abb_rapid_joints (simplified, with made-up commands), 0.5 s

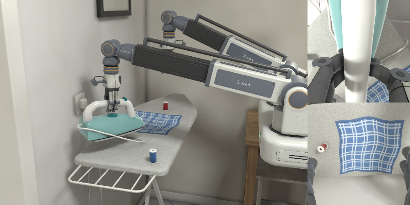R joints 8 113 175 0 -113 -98, 594 -249 1157, 0 0 -100, 0 100 0, 126, tips 0 -75 146, 12 74 147, -12 74 147. L joints -1 101 262 0 -98 136, 734 162 1054, 5 1 -100, 72 -70 3, 0, tips 0 6 142, 12 -1 144, -12 0 144. Torso joints 659. Camera 209 1355 1451, 27 -92 -28, -96 -28 0
T_ROB_R: MoveAbsJ [8.3,113.1,175.0,0.0,-113.1,-98.4], v10, fine, tool0;
T_ROB_R: g_MoveTo 126.1;
T_ROB_R: Set_thumb [0.0,-74.9,145.6];
T_ROB_R: Set_index [11.5,73.6,146.8];
T_ROB_R: Set_middle [-11.5,73.6,146.8];
T_ROB_L: MoveAbsJ [-0.8,101.0,262.4,-0.4,-98.2,136.4], v10, fine, tool0;
T_ROB_L: g_MoveTo 0.0;
T_ROB_L: Set_thumb [0.0,5.9,142.4];
T_ROB_L: Set_index [11.5,-0.6,143.6];
T_ROB_L: Set_middle [-11.5,-0.5,143.6];
Set_torso [659.4];

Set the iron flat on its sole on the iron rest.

T_ROB_L: MoveAbsJ [4.6,104.4,257.6,0.3,-101.9,120.9], v150, fine, tool0;
T_ROB_L: Set_thumb [0.0,-8.8,134.2];
T_ROB_L: Set_index [11.5,9.9,138.3];
T_ROB_L: Set_middle [-11.5,10.3,137.7];
